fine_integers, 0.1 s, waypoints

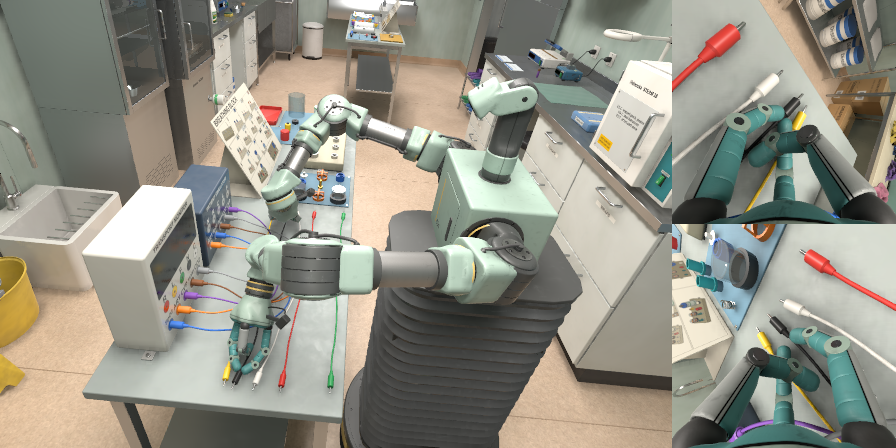R 522 -270 880, 2 -69 -72, -3 72 -70, 24, tips 0 28 103, 14 8 147, -13 7 147. L 531 288 864, 12 68 -72, 13 71 69, 15, tips 0 -28 103, 10 -3 146, -7 -3 145. Base. Camera 357 798 1614, 0 -82 -58, -100 -6 7
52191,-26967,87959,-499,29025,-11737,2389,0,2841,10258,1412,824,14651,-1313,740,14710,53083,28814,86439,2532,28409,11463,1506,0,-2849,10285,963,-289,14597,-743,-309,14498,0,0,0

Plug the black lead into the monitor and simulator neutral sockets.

52201,-28318,86738,-651,28988,-11716,2376,0,2861,10233,1377,816,14637,-1299,737,14712,53024,28777,86419,2422,28473,11486,0,0,-2848,10181,-447,-235,13962,551,-158,13799,-11,54,3
